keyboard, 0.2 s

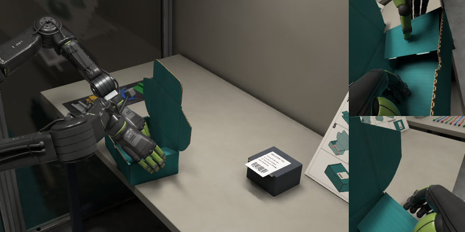R -59 883 1270, 29 85 43, 76 7 -65, 49, tips 17 18 124, 21 81 125, 4 83 125, -13 82 122, -27 84 109. L -134 942 1405, 0 100 0, -90 0 44, 40, tips 15 -20 124, 21 -75 125, 4 -75 125, -12 -76 122, -28 -78 110. Base. Camera 960, 0 50 86, 100 -1 0

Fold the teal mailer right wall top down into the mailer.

R> a2 f7 w1 k5 e3 j2 x17 thumb 0 4 -1 index 0 -2 0 middle 0 -3 -1 ring 0 -4 0 little 0 -4 0 L> a1 r33 w5 q2 z5 thumb -1 5 0 index 0 -4 0 middle 0 -2 0 ring 0 -3 0 little 0 -2 0
